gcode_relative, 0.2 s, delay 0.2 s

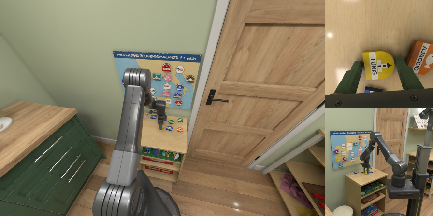R 385 -455 16, 0 0 -100, 70 -71 0, 56. Base. Head -40 40. Camera -103 -57 742, 59 -49 -64, -64 -77 0

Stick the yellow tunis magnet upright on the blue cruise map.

G91 G1 X0.5 Y0.6 Z0.0 A0.1 B0.1 C0.0 S15.8
